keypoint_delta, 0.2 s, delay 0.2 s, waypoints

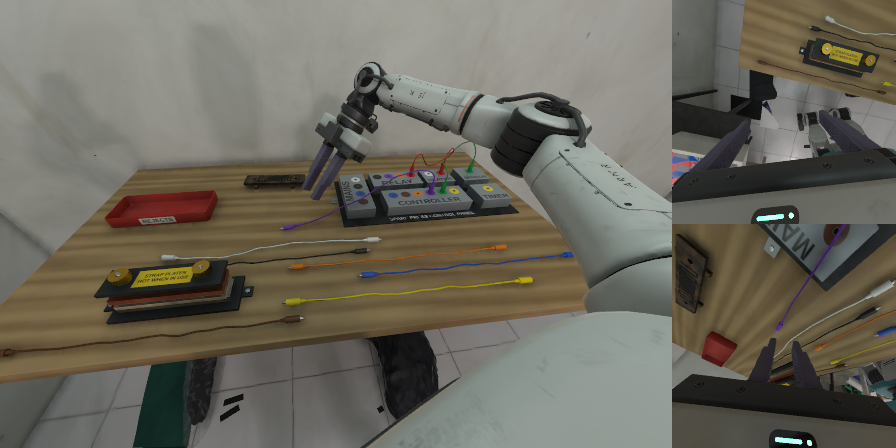R -58 322 487, -51 83 -22, 58 15 -80, 30. L -449 153 59, 0 100 0, 88 0 48, 128. Base. Head -29 42. Camera 440, 0 66 75, 100 0 0

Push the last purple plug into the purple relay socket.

R460552503480480481469467473 L500500499 B500500500 E502500
